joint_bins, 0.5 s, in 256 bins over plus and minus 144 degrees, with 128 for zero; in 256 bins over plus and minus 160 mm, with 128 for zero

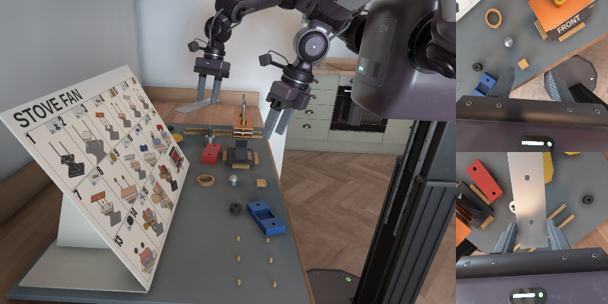R joints 120 32 -123 91 -61 24 -81, 571 -141 155, 13 16 -98, 78 -62 0, 49. L joints 129 41 -118 137 -65 5 -36, 387 121 147, 25 -7 -96, -61 -79 -10, 56. Torso joints 776. Base. Camera 499 789 381, -1 -91 -40, -100 -2 5

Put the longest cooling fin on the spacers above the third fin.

134 125 133 135 129 137 112 90 125 143 117 119 124 129 83 130 128 128 128 128
